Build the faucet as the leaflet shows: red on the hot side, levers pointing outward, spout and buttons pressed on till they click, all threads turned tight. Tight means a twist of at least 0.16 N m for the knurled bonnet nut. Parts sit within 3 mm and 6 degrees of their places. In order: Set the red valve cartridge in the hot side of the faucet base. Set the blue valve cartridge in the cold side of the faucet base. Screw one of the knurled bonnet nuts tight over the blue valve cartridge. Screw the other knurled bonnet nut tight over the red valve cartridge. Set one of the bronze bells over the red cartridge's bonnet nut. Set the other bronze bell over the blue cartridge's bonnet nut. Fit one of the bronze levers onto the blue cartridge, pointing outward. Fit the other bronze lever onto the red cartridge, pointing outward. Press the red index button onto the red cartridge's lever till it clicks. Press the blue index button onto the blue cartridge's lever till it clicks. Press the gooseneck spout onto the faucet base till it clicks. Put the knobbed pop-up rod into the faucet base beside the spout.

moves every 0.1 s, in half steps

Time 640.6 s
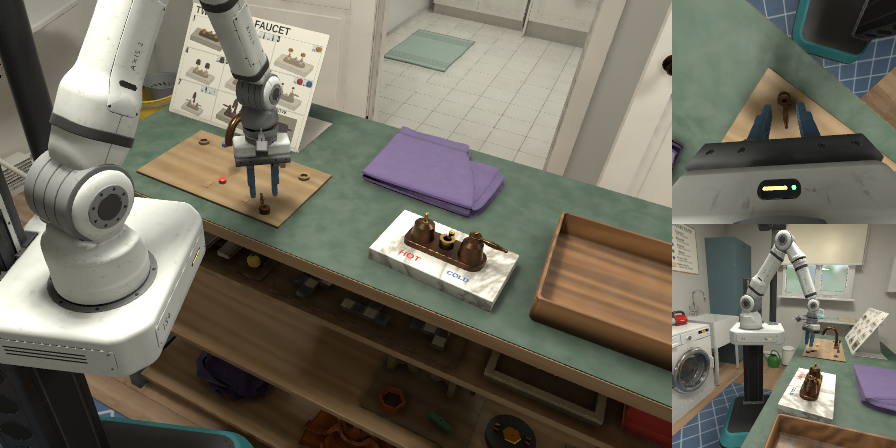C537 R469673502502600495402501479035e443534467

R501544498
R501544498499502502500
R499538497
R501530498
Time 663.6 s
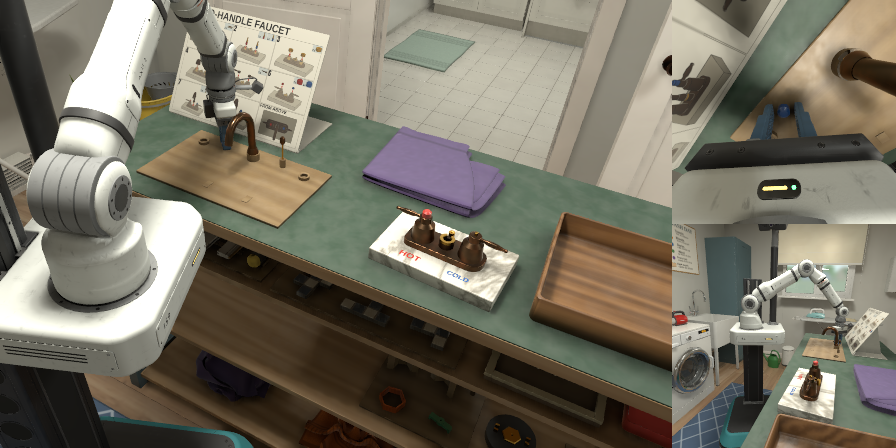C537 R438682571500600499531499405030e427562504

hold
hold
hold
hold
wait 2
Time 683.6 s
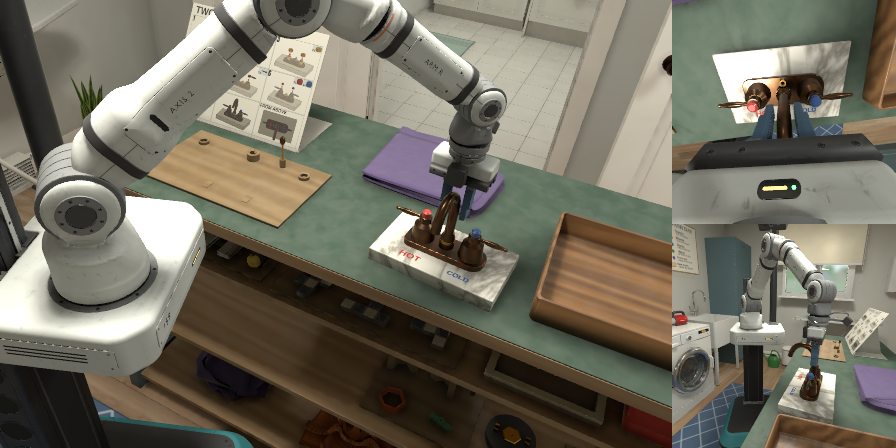C537 R562654469500600500584500445028e485552444

hold
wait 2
R500482500
R500460500
R498444499
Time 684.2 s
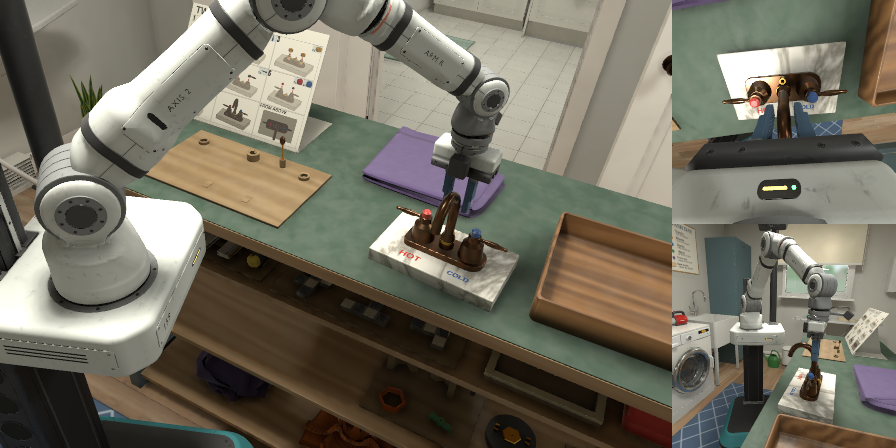C537 R562648469500600500584500445028e483550444

R492442504
R474442523
R452446545
R433460564
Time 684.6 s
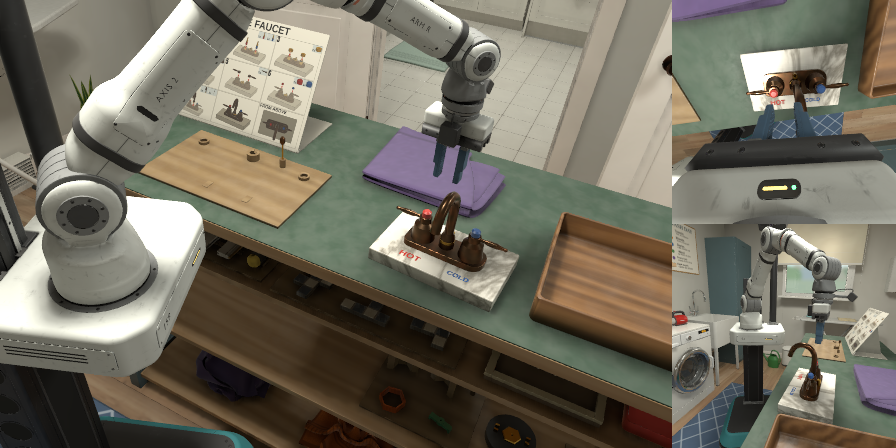C537 R556637473500600500584500445028e476543444

R423478574
R418492577
R418500577
R417506576
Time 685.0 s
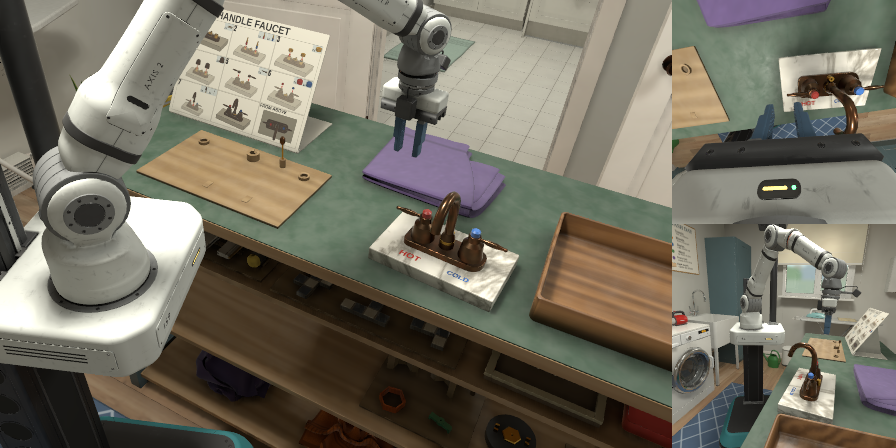C537 R537634492500600500584500445028e465537450

R418510577
R418512577
R418516577
R419518575
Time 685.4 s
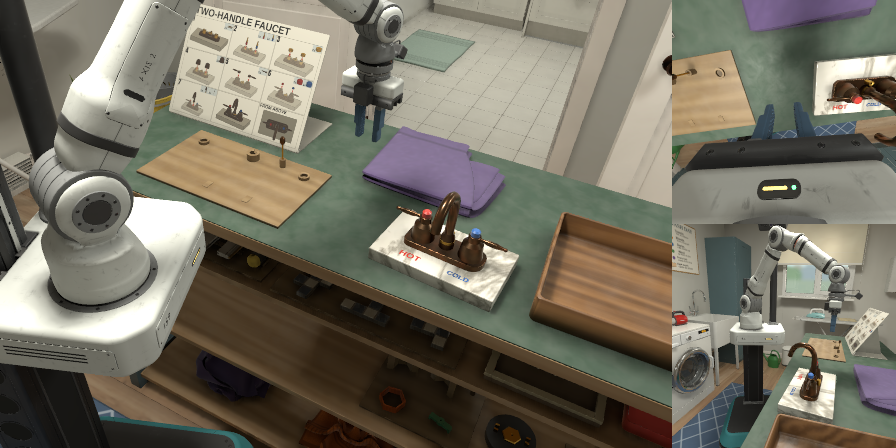C537 R519637508500600500584499445028e457535456

R419520575
R421524575
R419526575
R419528575501500503500
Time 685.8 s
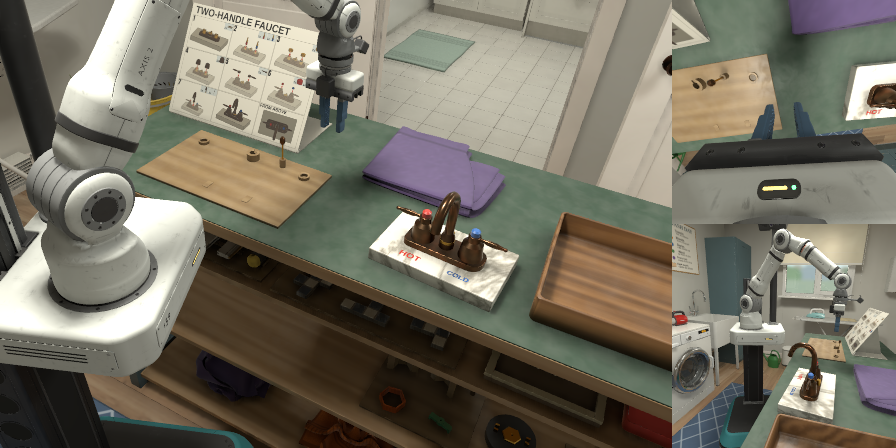C537 R501641525500600499584499445028e451535464

R421530575
R422536573
R422538572
R426542566
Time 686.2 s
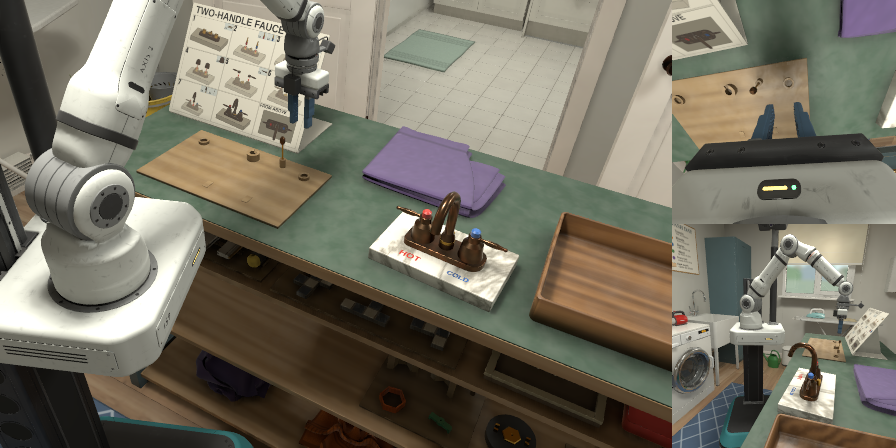C537 R485649541500600500584500445028e446539474

R434544561
R454542544
R473536525
R489522509
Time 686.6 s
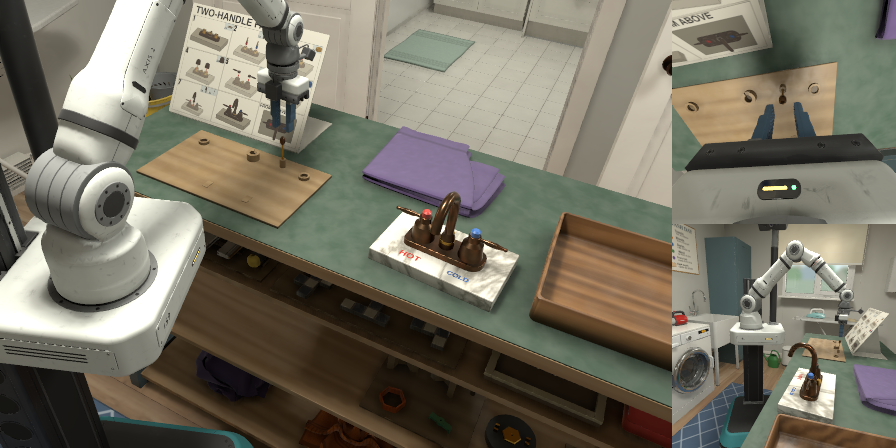C537 R476657549500600500584500445028e443544482

R497510503
hold
hold
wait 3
R498514499
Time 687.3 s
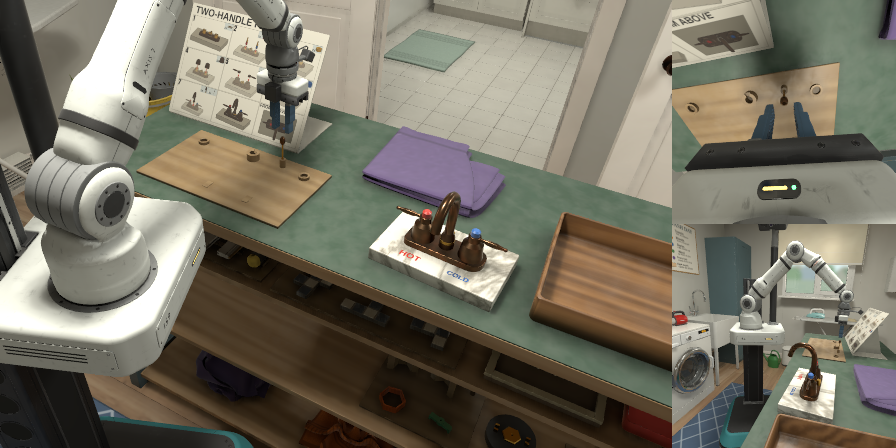C537 R476657549499600500584500445028e443544483

R498526499501500498500
R500532500
R500530500
R500528500
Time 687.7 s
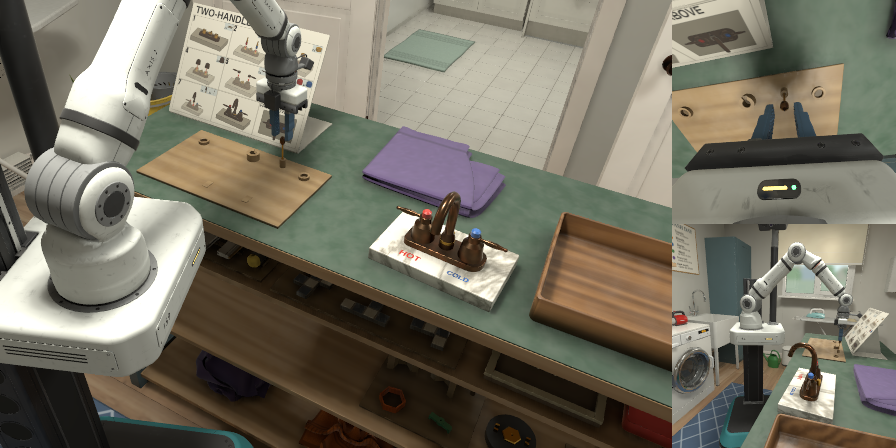C537 R475663549500600500584500445028e444547485

R500524500
R500514500
hold
hold
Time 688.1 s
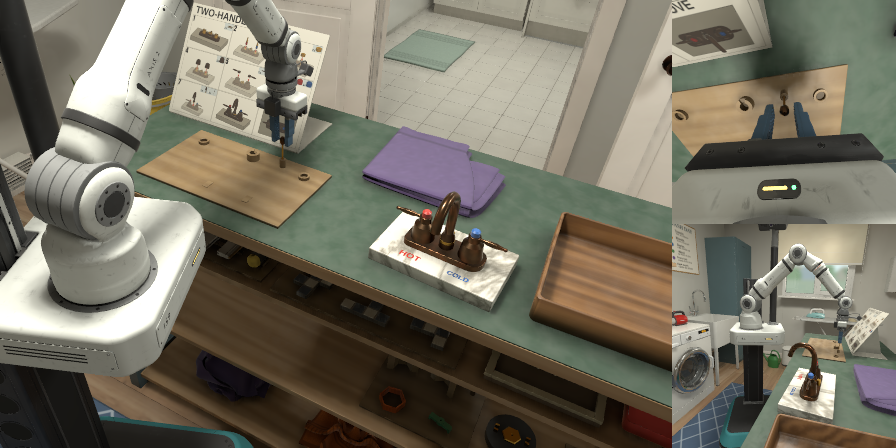C537 R475666549500600500584500445028e445548486

R500502500501500498472
hold
R500502500
hold
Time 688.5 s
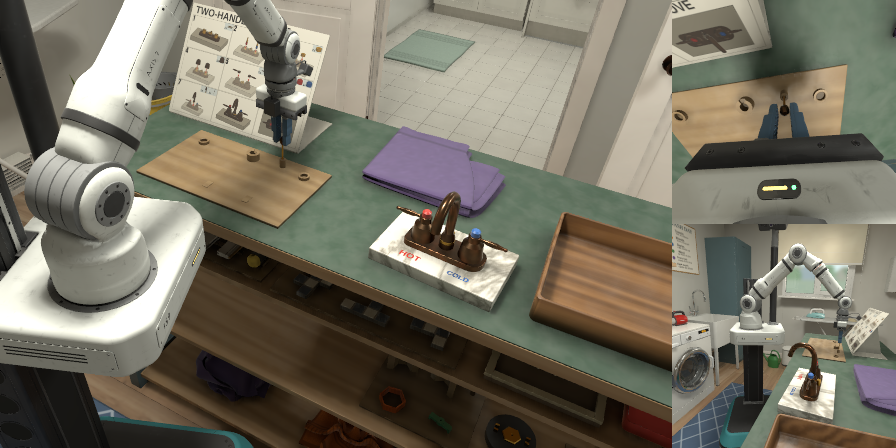C537 R475666549501600500584499445013e444548486

hold
hold
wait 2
R500482500
R503460499
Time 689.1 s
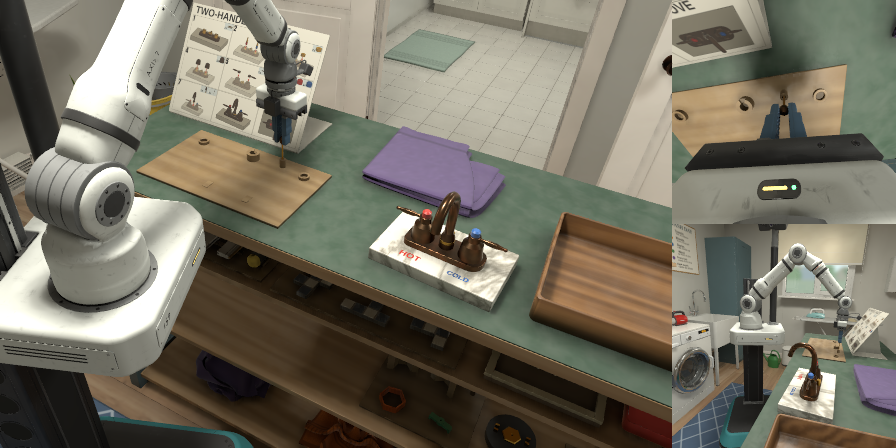C537 R476664549501600500584499445012e444547485

R511446491
R523442480
R546446460
R568454444
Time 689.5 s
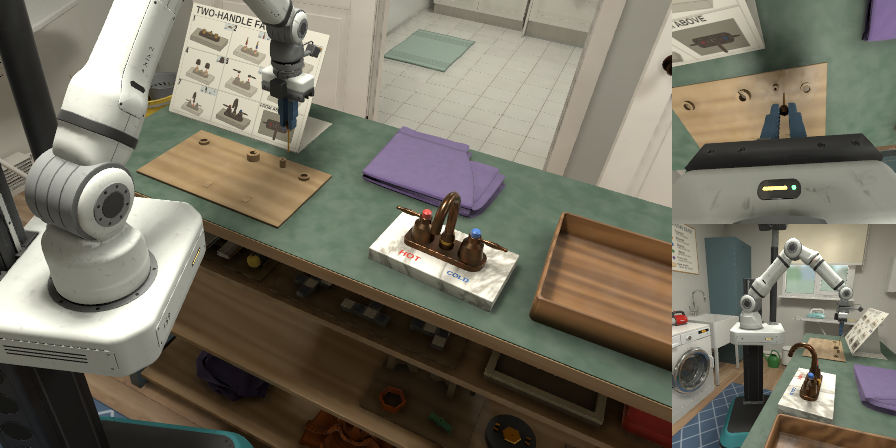C537 R481652544501600501584499445012e444541478

R580464435
R583472432
R584480430498500499500
R584484430
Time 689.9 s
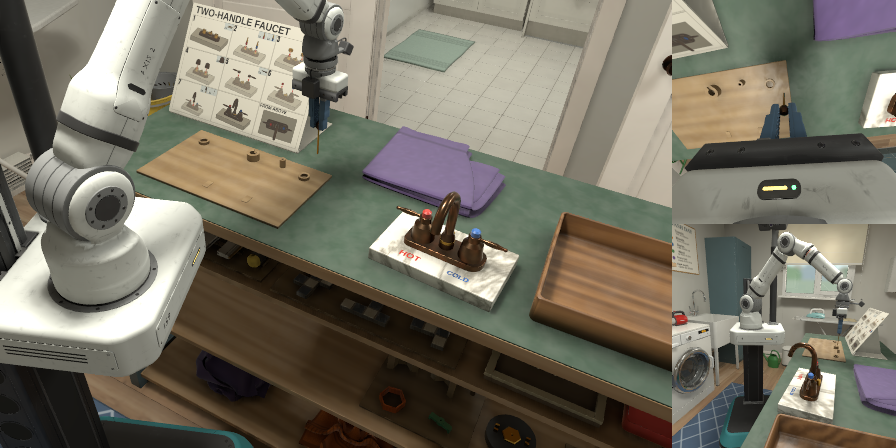C537 R499645530501600501584500445012e450538469

R584488430
R585488431
R585490431
R585494431
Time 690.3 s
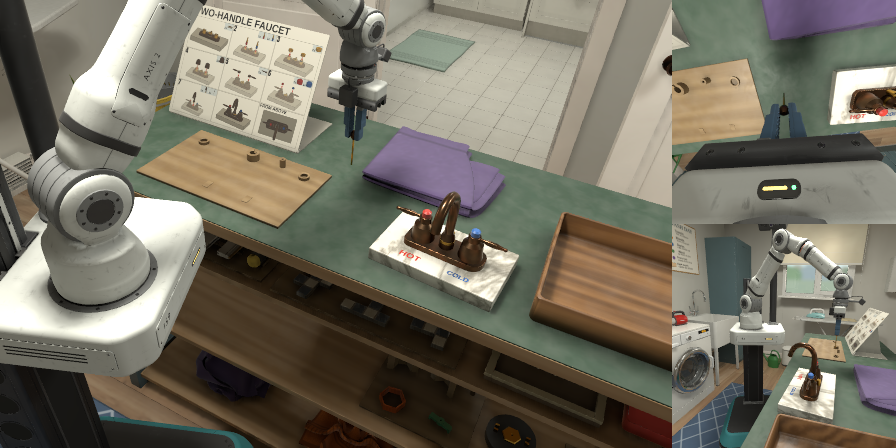C537 R517642515501600501584500446012e458538461

R585498431
R585500431498500499500
R584500430
R584504430
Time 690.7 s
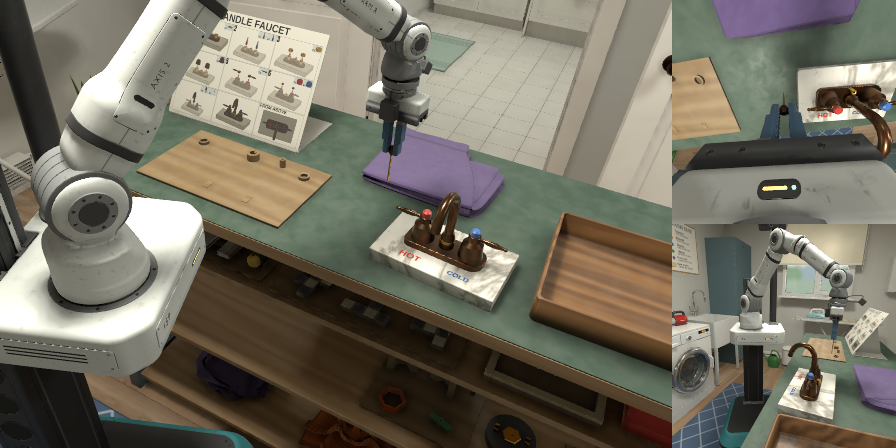C537 R534641502500600500584500446012e467541456

R584508430
R585512431
R582516434
R572522439
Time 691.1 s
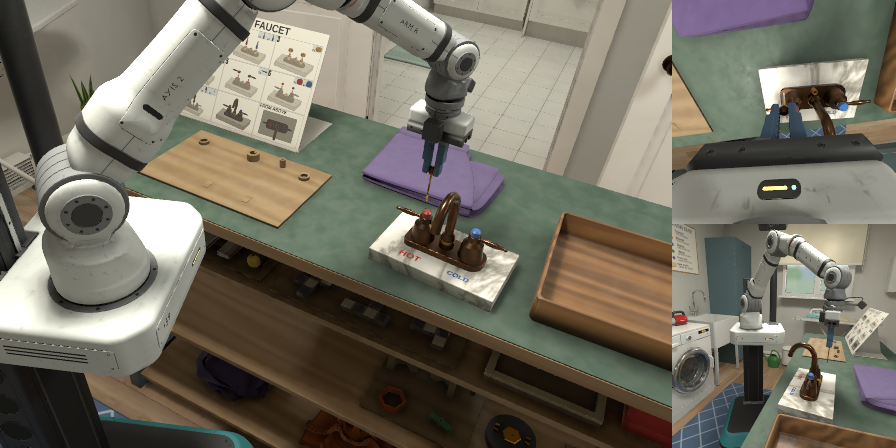C537 R554643485500600500584500446012e478547450

R552528456
R529528476
R511518491
R503508497
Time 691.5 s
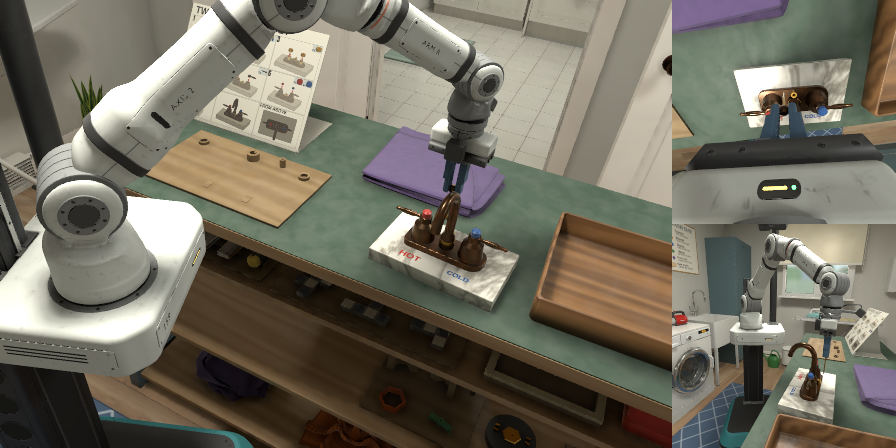C537 R562648478501600500584499446012e483552448

R501502498
hold
hold
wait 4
R506508487
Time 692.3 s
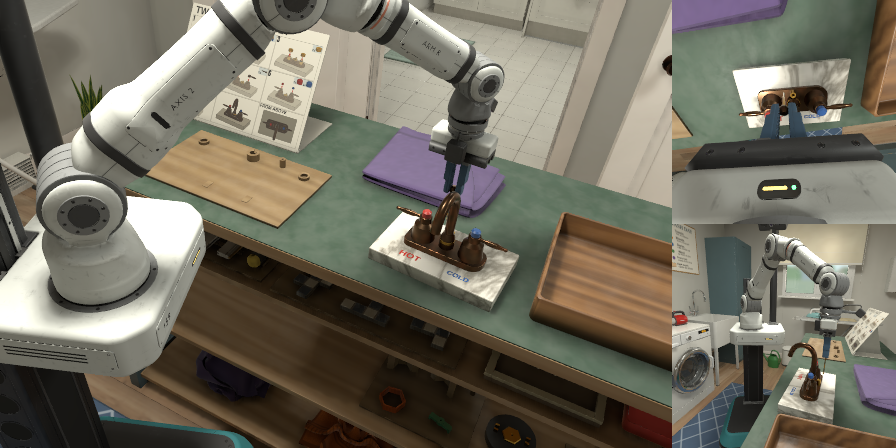C537 R562648478501600500584499446012e483552448

R512514475501500503500
R512518475
R508520482
R503520490
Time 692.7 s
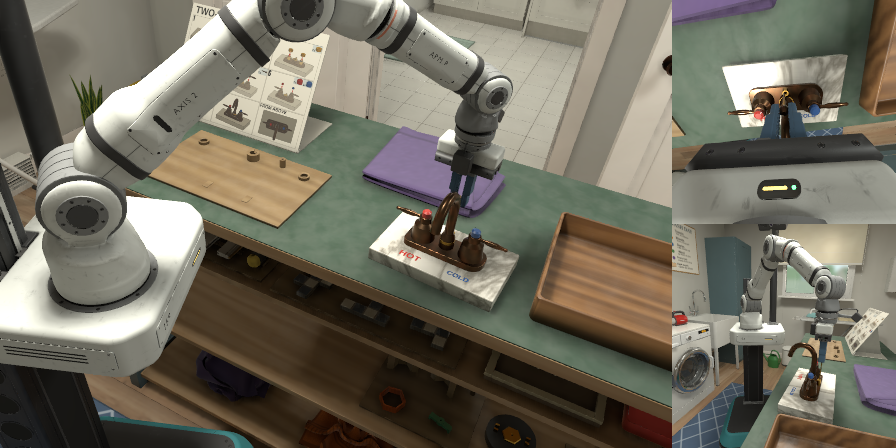C537 R564651474499600501584501446012e486554446

R501522496
R500526500
R499526502
R499516502
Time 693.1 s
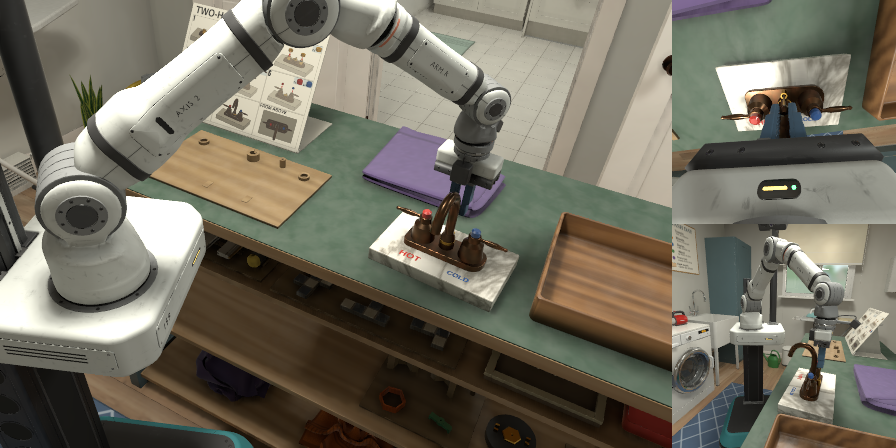C537 R565656473500600500584501446012e488556447

R498506499
hold
hold
R500502500500500500510
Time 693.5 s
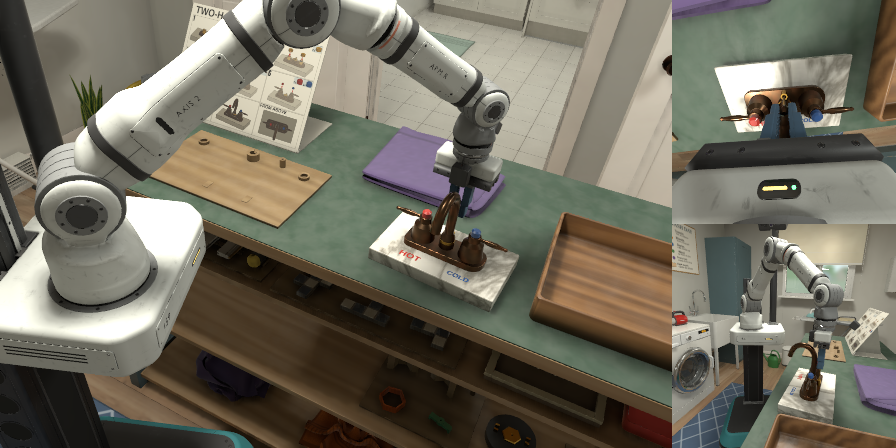C537 R565657473500600500584500446012e488556447

R500502500500500500509
hold
hold
hold
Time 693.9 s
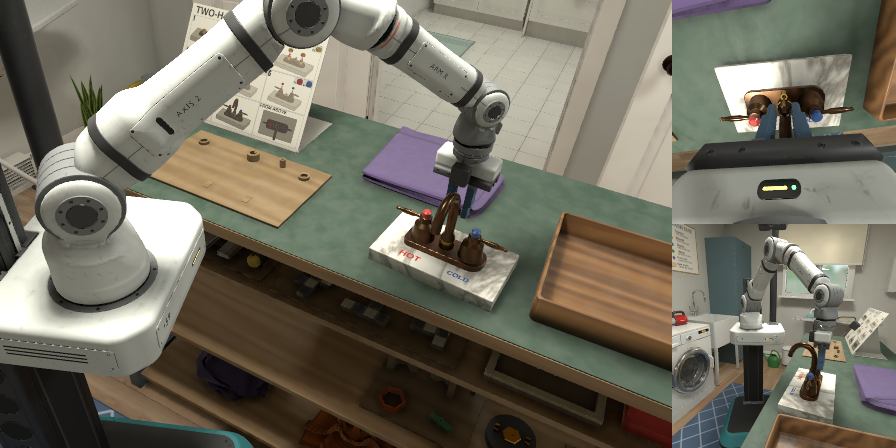C537 R565657473500600500584500446021e488556447

hold
hold
hold
R500482500
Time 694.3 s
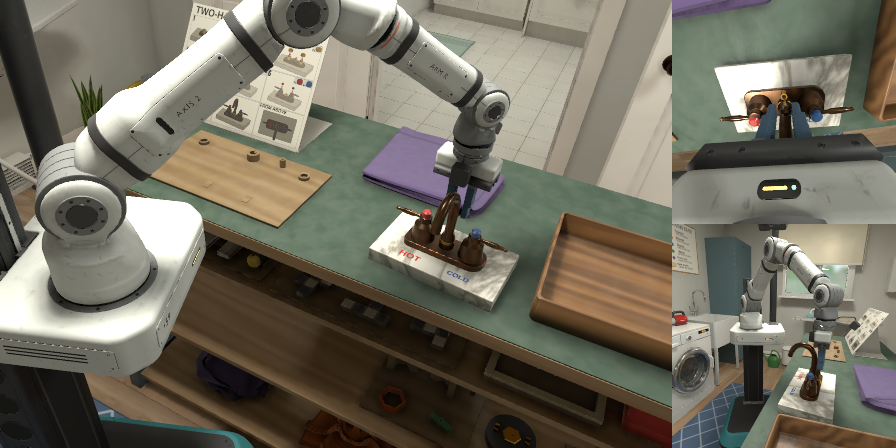C537 R565657473500600500584500446021e488556447

R498460499500500500539
R494438500
R489422503
R475414507
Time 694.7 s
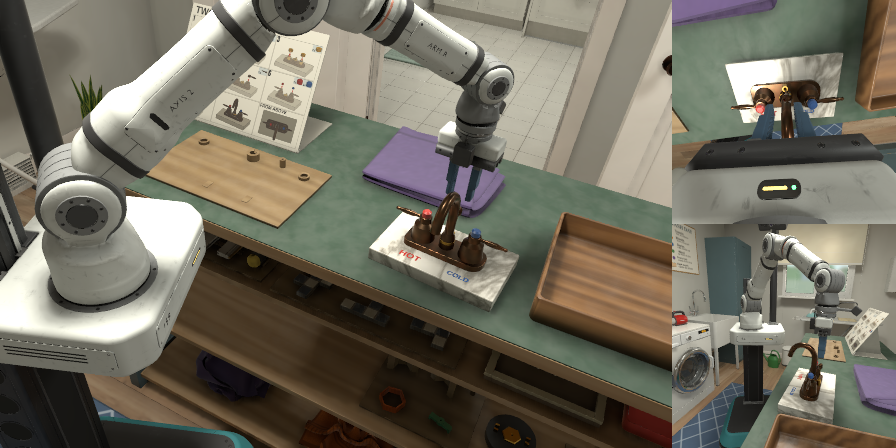C537 R564646473500600501584500446028e483550445

R457414509
R439426512
R432444514
R443468513
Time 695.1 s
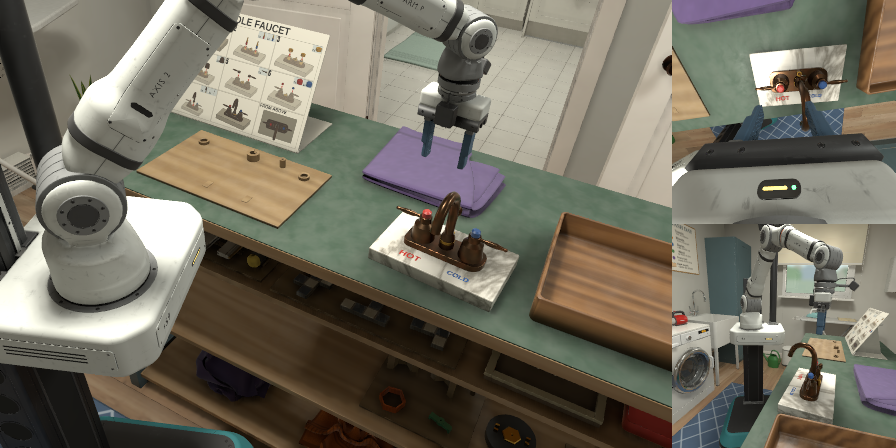C537 R552628476500600501584500446060e471539444

R459486510
R477496505
hold
hold
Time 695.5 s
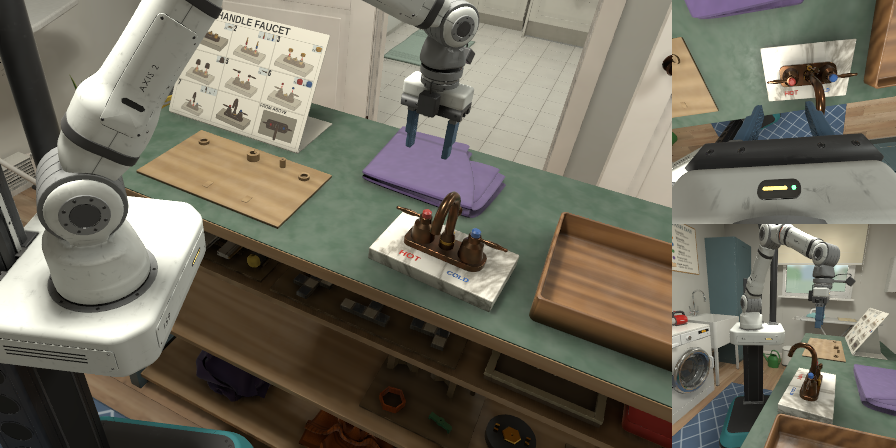C537 R546625477500600500584500446060e466536444

hold
hold
hold
hold
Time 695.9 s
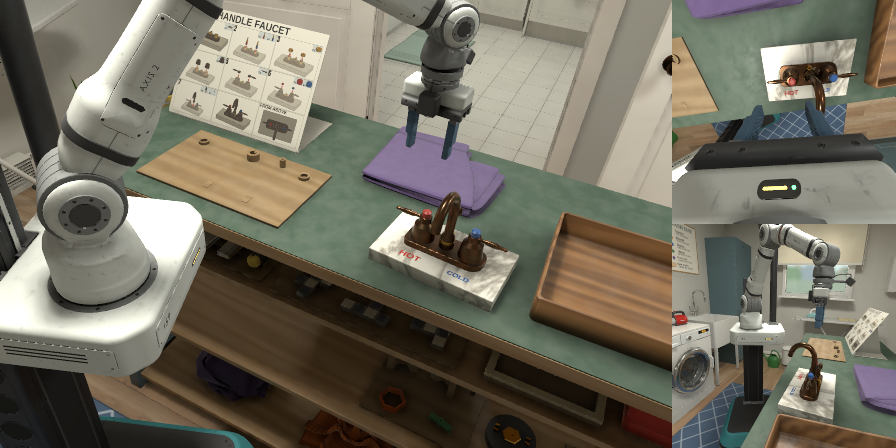C537 R546625477500600500584500446060e466536444

hold
hold
hold
hold
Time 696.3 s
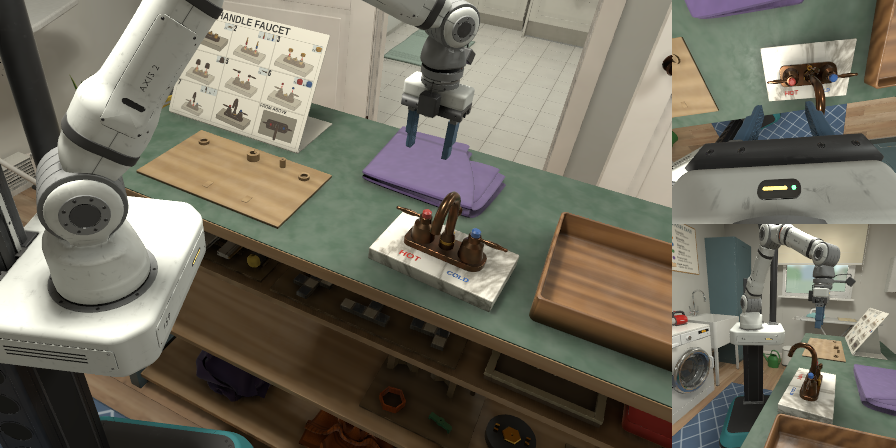C537 R546626477500600500584500446060e466536444

done
